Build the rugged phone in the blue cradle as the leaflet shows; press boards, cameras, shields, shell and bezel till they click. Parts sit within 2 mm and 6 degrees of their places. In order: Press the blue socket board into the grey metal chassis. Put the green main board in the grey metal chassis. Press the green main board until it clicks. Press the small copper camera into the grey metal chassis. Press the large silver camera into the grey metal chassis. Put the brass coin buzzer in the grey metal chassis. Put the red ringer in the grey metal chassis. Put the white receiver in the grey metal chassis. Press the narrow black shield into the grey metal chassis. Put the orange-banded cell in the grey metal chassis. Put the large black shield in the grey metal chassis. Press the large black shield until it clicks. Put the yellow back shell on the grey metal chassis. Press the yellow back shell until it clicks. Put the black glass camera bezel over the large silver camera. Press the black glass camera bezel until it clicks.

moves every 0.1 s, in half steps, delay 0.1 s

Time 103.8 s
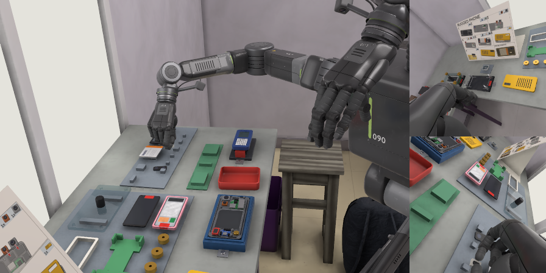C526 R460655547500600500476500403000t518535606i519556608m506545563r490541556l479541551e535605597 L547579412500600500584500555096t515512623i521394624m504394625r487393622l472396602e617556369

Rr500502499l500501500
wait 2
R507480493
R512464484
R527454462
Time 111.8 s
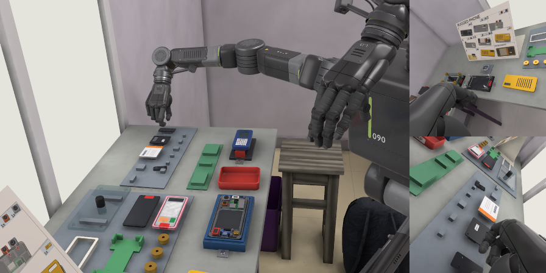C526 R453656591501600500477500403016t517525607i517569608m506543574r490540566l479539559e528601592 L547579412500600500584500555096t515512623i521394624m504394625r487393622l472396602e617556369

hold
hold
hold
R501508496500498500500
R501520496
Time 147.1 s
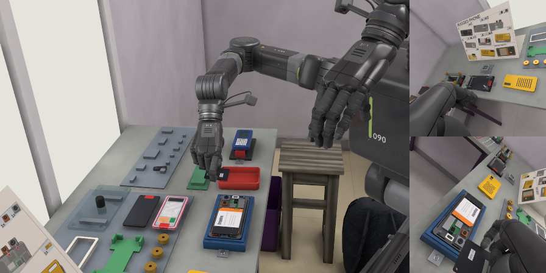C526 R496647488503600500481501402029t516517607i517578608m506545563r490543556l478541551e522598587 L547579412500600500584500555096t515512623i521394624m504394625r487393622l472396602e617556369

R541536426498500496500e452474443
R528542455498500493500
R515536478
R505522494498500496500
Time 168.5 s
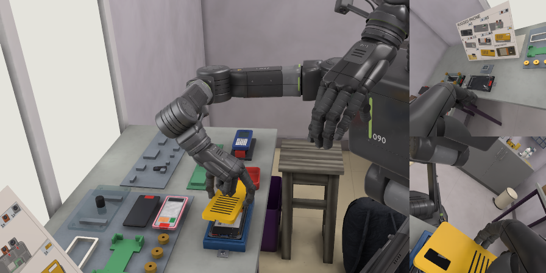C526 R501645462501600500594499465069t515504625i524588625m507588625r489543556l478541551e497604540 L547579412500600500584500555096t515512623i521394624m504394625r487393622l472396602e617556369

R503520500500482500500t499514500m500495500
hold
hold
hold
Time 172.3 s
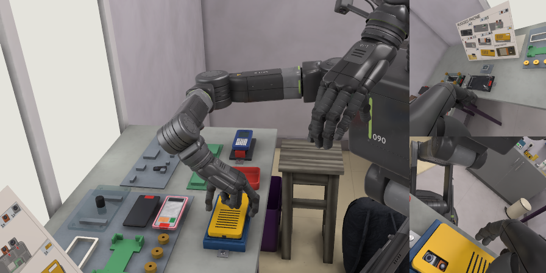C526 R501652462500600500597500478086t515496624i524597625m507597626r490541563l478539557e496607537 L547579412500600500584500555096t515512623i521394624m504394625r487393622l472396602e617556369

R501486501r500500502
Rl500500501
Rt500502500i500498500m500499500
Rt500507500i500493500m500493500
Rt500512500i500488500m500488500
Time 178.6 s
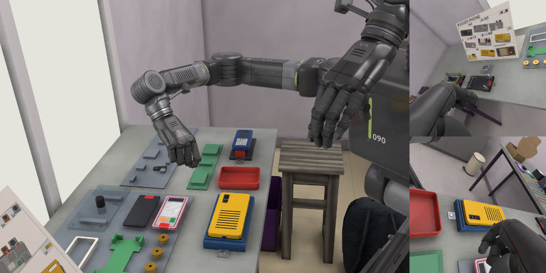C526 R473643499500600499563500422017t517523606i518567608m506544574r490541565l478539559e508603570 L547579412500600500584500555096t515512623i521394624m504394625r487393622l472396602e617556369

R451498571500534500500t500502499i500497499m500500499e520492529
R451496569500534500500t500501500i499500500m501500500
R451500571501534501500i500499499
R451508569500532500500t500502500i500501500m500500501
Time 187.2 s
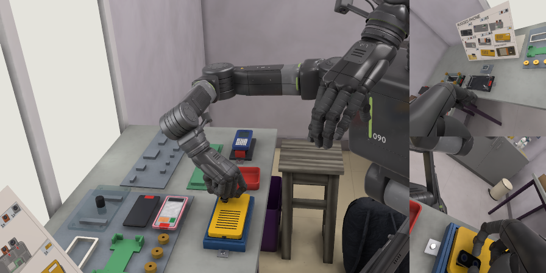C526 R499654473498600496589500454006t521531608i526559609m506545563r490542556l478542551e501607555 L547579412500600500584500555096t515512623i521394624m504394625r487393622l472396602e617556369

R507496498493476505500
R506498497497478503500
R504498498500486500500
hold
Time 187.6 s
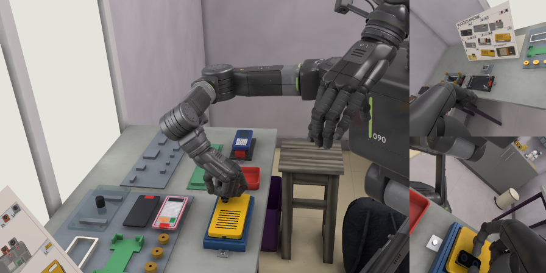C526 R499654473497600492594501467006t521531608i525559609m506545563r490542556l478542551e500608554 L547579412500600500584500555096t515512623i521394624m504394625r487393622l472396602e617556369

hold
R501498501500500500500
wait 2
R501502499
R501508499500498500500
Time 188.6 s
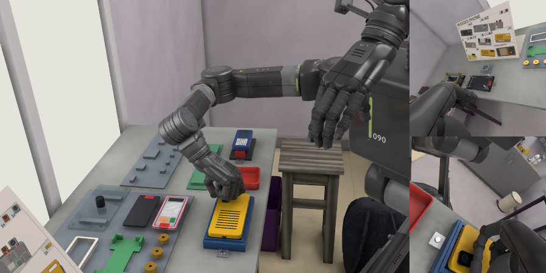C526 R499656472497600492595500469000t522539603i523551604m506545563r490542556l478542551e500609552 L547579412500600500584500555096t515512623i521394624m504394625r487393622l472396602e617556369

R503524500t496499503i497500504
R503534500t498500503l501498507
R500536500
R499534501
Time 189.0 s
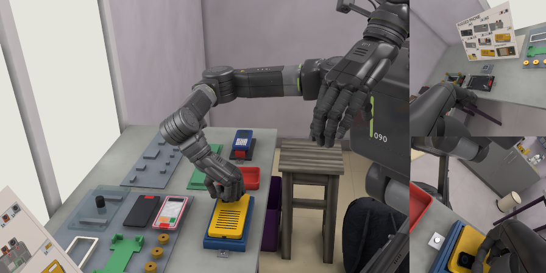C526 R500656472497600491595500469000t519538604i520550603m506543573r490540566l479539559e500609552 L548579412500600500584500555096t515512623i521394624m504394625r487393622l472396602e617556369

R499524501e500500503
R499512501
R499504501
R499498501t499502502i499504504
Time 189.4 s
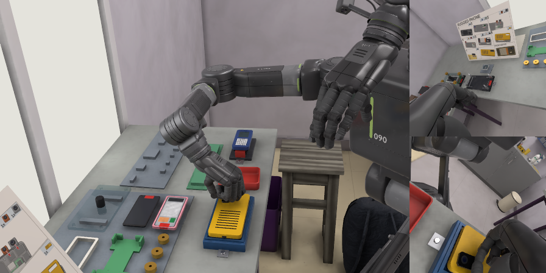C526 R499656472497600492595500469000t519539605i520550605m506543574r490541566l479539559e500608552 L547579412500600500584500555096t515512623i521394624m504394625r487393622l472396602e617556369

R500498500t499503501
Rt499504501
Rt500502499i500498500
Rt500506496i501493497m500500498r500500497l500500498
Rt501510493i502489494m500500497
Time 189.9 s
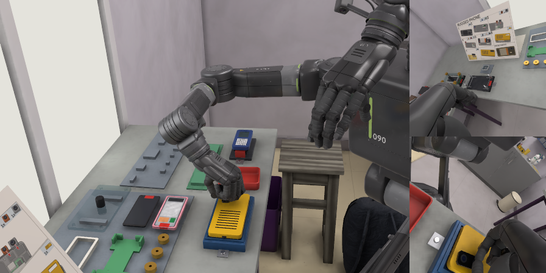C526 R499655472497600492595500469000t518541606i519553607m506543574r490540566l479539559e500608552 L547579412500600500584500555096t515512623i521394624m504394625r487393622l472396602e617556369

R501498501t501510494m500500497l501500497
R500490500t501508495i502492496m500500497r500500497l501501497
R500484500t501506496i501494497r500500498l501500498
R501476499t500498500i500503499m500500501r500500501l500500501
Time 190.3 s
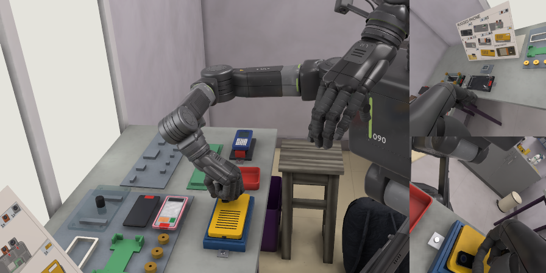C526 R499655472497600492595500469000t518541606i519551607m506543570r490540562l479540556e500608552 L547579412500600500584500555096t515512623i521394624m504394625r487393622l472396602e617556369

R503476500t500490501i499512501
R503478500t500487501i498515501m500500502r500499503
R503486500m500500502r500500502l500500502
R503492500m500500503r500500502
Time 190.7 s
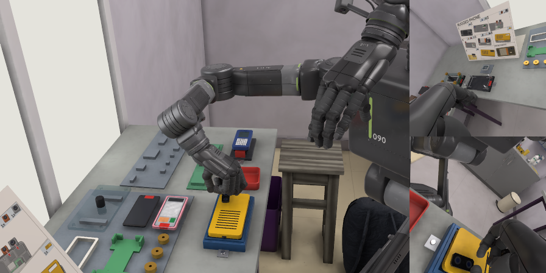C526 R499651472497600492595500469007t518531607i518563608m506543572r490540564l479539557e500607552 L547579412500600500584500555096t515512623i521394624m504394625r487393622l472396602e617556369

Rl500500502
hold
hold
R502502507506484500500
R505508513510470498500
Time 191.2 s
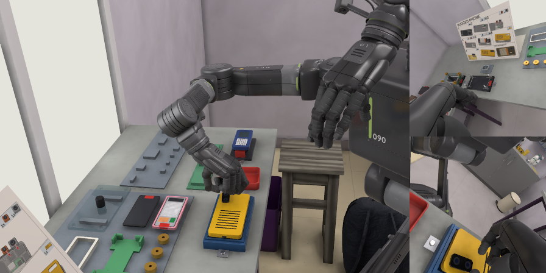C526 R499650472497600492595500469012t518528607i518566608m506543574r490540566l479539559e500606552 L547579412500600500584500555096t515512623i521394624m504394625r487393622l472396602e617556369

R503510514513462498500
R503512511513466498500
R502516507508476500500
R504520504
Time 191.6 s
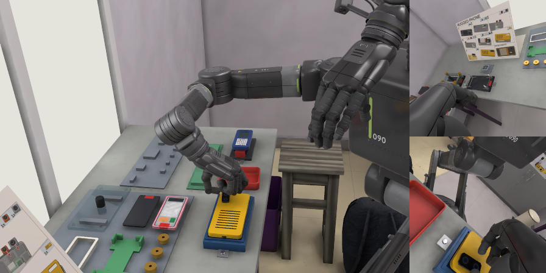C526 R499653475500600499600500491012t518528607i518566608m506543574r490540566l479539559e498607546 L547579412500600500584500555096t515512623i521394624m504394625r487393622l472396602e617556369

R503518503e500502497
R503510500e500498500
hold
R501500499
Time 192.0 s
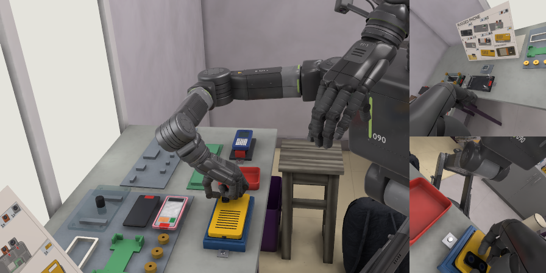C526 R499656475500600500600500494012t518528607i518566608m506543574r490540566l479539559e498608545 L547579412500600500584500555096t515512623i521394624m504394625r487393622l472396602e617556369

hold
Rt500505500i501495500
hold
Ri500495500
Ri500495500
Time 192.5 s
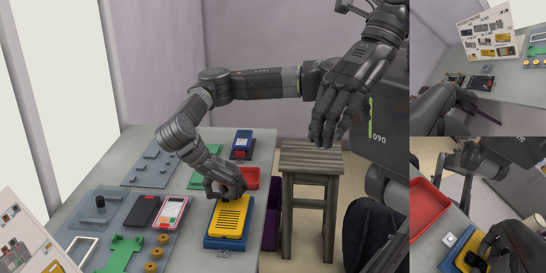C526 R499656475500600500600500494007t518531607i518563608m506543574r490540566l479539559e498608545 L547579412500600500584500555096t515512623i521394624m504394625r487393622l472396602e617556369

Rt500498499i500499499
Rt500501498i501497498m500500498r500500499l500500499
R501494501m500500497r500500497l500500497
R501486501t500504499i500496499m500500497
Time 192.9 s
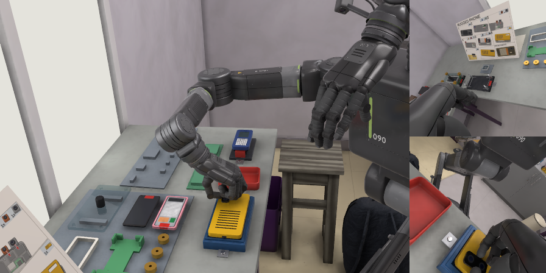C526 R499656475500600500600500494006t518531606i518561607m506543573r490540565l479539559e498608545 L547579412500600500584500555096t515512623i521394624m504394625r487393622l472396602e617556369

R503468500t500504498i500495498m500500497r500500497
R503448500t500505498i501494498m500500497r500500497l501501498
R503444500t500506497i501493497m500500497l501501498
R503464500m500500497r500500497l501501498
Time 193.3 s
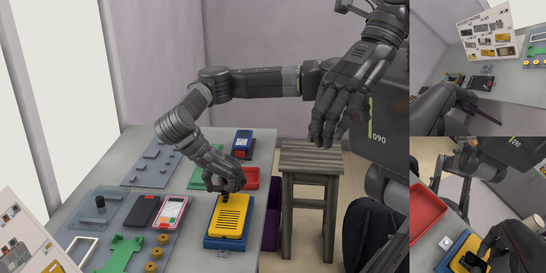C526 R499650475500600500600500494006t518531607i518561608m507543569r491540561l479540556e498606545 L547579412500600500584500555096t515512623i521394624m504394625r487393622l472396602e617556369

Rm500500497r500500497l500500498
hold
Rm500500497r499501498l500500498
R501500501501502499500t501508496i502491496
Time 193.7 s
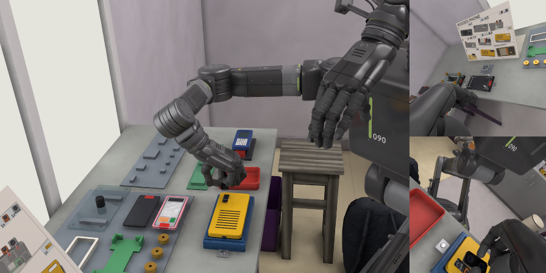C526 R499647475500600500600500494006t518531607i518561608m507543566r491540558l479540553e498605545 L547579412500600500584500555096t515512623i521394624m504394625r487393622l472396602e617556369

R501514501501508499500t501510495i502489495m500501498l500501499
R501530501504516498500i502489494r500501499l500501499
R503536500504520498500t500512494i502488494r500502499
R503532500504520498500t501513493i503487493
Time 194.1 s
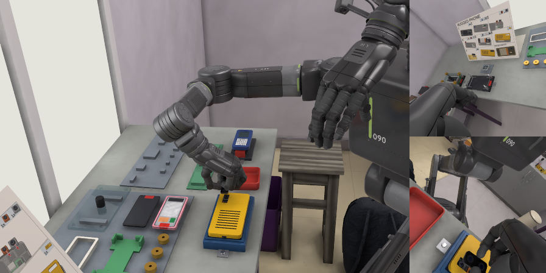C526 R499651475501600502599500488006t518531607i518561608m507544564r490541557l478541552e498606546 L547579412500600500584500555096t515512623i521394624m504394625r487393622l472396602e617556369

R501518499503512500500
R501508501
hold
hold
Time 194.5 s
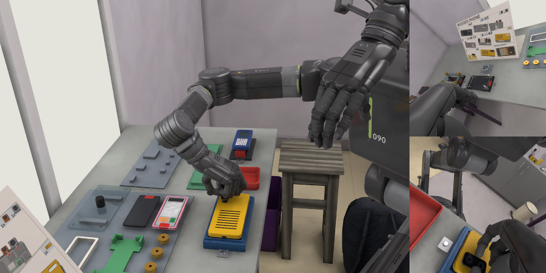C526 R499654475501600503598499480006t518531607i521560608m507544564r490543557l478541552e498608547 L547579412500600500584500555096t515512623i521394624m504394625r487393622l472396602e617556369

hold
R501498496503510500500t501513493m500501499r500501499l500500499e500492503
R500500494506520500500
R501502496506520500500
R501504499
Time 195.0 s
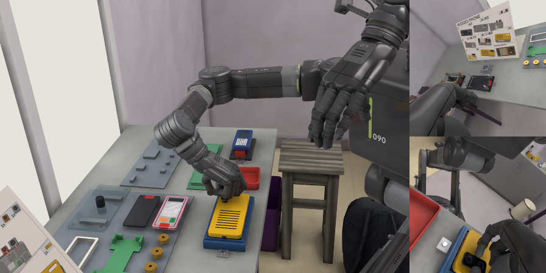C526 R499654475502600505597500475006t518532607i521560608m507545563r490543556l478541551e498607547 L547579412500600500584500555096t515512623i521394624m504394625r487393622l472396602e617556369

R503506500
R503508500
R503514500
R503520500
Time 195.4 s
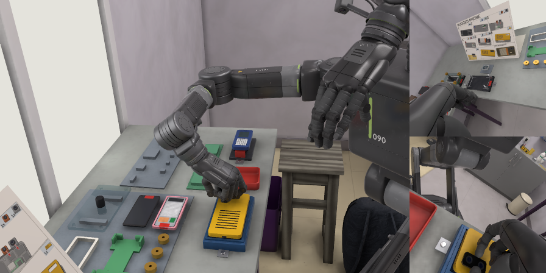C526 R499656475502600506596500471006t518532607i521560608m507545563r490543556l478541551e498607547 L547579412500600500584500555096t515512623i521394624m504394625r487393622l472396602e617556369

R503530500
R503536500
R503534500
hold
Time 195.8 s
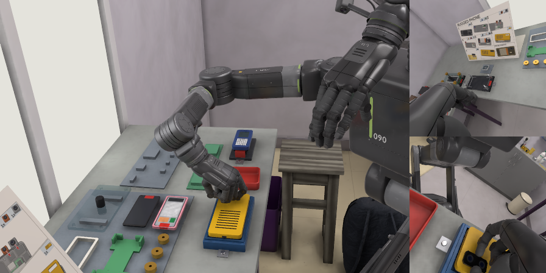C526 R499657475502600505596500471007t518532605i521561607m507545563r490543556l478541551e498608547 L547579412500600500584500555096t515512623i521394624m504394625r487393622l472396602e617556369

R503518500
R503506500
R503498500
R503492500
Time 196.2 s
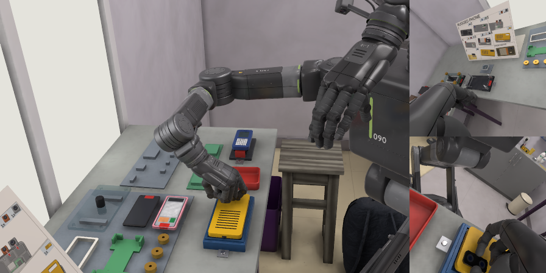C526 R499657475502600506596500471006t518532606i521561607m507545563r490543556l478541551e498608547 L547579412500600500584500555096t515512623i521394624m504394625r487393622l472396602e617556369

R503492500
R503494500499500501500
hold
hold
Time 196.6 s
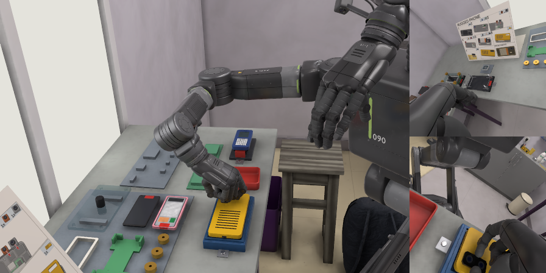C526 R499656475502600506596500471006t518532607i521560609m507545563r490543556l478541551e498608547 L547579412500600500584500555096t515512623i521394624m504394625r487393622l472396602e617556369

R503492500
R503490500
R503490500
hold
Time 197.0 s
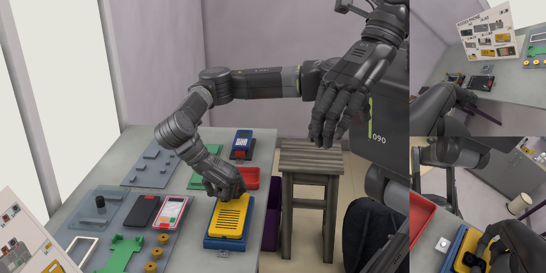C526 R499655475502600505596500471006t518532607i521560609m507545563r490543556l478541551e498608548 L547579412500600500584500555096t515512623i521394624m504394625r487393622l472396602e617556369

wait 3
R503500500
R501504501t501510495i500489494
Rt500504498i499496498
Rt500499500i500501500
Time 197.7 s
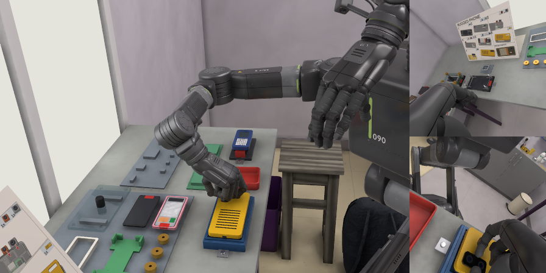C526 R499656475502600506596500471006t518532607i521560609m507545563r490543556l478541551e498608548 L547579412500600500584500555096t515512623i521394624m504394625r487393622l472396602e617556369

Rt500498500
Ri501502500
R503498500t500498500i500504500m500499502r500499502l500499501
Ri498503500m500499506r500498503l500499503
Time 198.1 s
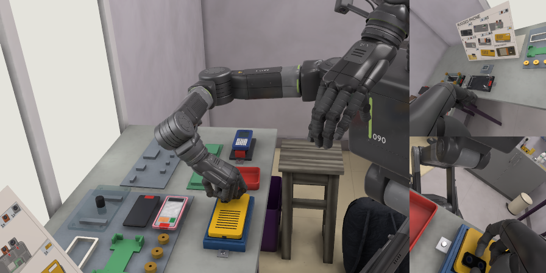C526 R499656475502600505596500471009t518530607i521562609m507545563r490543556l478541551e498608548 L547579412500600500584500555096t515512623i521394624m504394625r487393622l472396602e617556369

Ri498502499m500498507r500498507l501498506
R503496500i498500499m500499507r500499504
R503488500m500500506l501500503
R503478500t499498500i498503500r500500502l500500502
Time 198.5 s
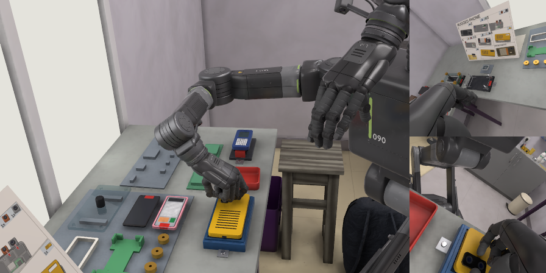C526 R499656475502600506596500471010t518529607i519564608m507543571r490541562l479539556e499608548 L547579412500600500584500555096t515512623i521394624m504394625r487393622l472396602e617556369

R501466501t499492500i498508500e499482499
R503454503497500500500t498489500i498512500l500500502e500478506
R507432504496500502500r500500502e500470506
R512412505494500500500l501500502e503468514
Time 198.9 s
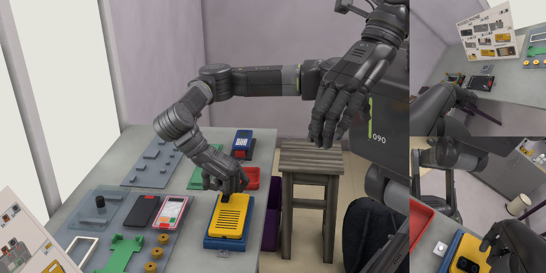C526 R499649475502600505596500471023t516521607i517573608m507544574r490541564l478539558e498605548 L547579412500600500584500555096t515512623i521394624m504394625r487393622l472396602e617556369

R516408509496500502500
R520418513496500502500r500499501
R520440513496500502500
R516458509r500499501
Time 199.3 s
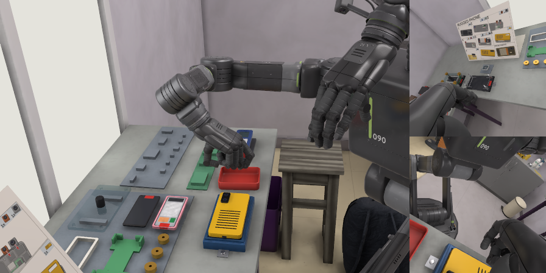C526 R502634477500600501596500471027t516518607i516577608m507544574r490541565l479539560e499600551 L547579412500600500584500555096t515512623i521394624m504394625r487393622l472396602e617556369

R510478504
hold
hold
hold
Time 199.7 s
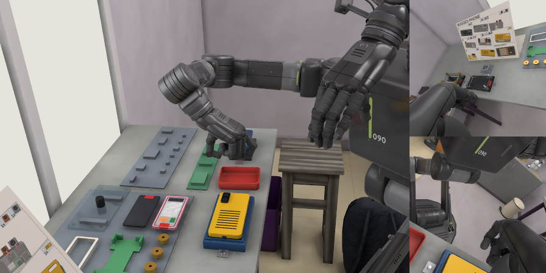C526 R503630478500600500596500471027t516518607i516577608m507544574r490540566l479539560e500598552 L547579412500600500584500555096t515512623i521394624m504394625r487393622l472396602e617556369

hold
hold
hold
hold
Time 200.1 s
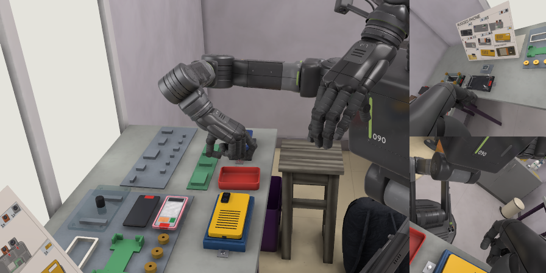C526 R503630478500600500596500471027t516518607i516577608m507544574r490540566l479539560e500598552 L547579412500600500584500555096t515512623i521394624m504394625r487393622l472396602e617556369

hold
hold
hold
hold
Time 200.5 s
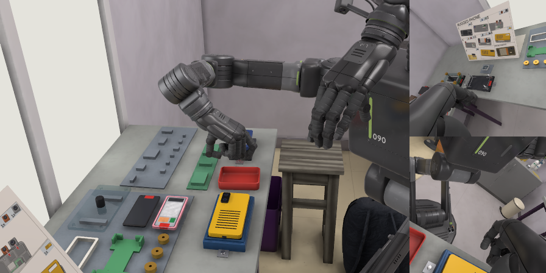C526 R503630478500600500596500471027t516518607i516577608m507544574r490540566l479539560e500598552 L547579412500600500584500555096t515512623i521394624m504394625r487393622l472396602e617556369

done
